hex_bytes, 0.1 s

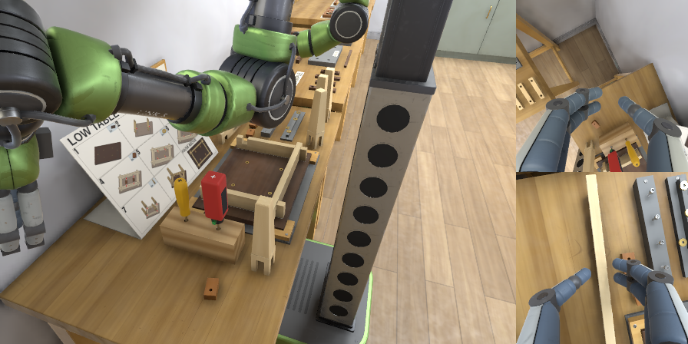R -71 575 1151, 21 94 27, 90 -7 -43, 31, tips 0 -24 145, 12 23 146, -12 24 146. L -281 298 262, -21 97 -13, -63 -3 78, 24, tips 0 32 145, 12 -8 146, -12 -8 146. Base. Camera 1413, 0 61 79, 100 0 0

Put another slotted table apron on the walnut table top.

7E0803849800800800C13800800800800800800800800800800800800800800800D0E800800800800800800800800800800800800
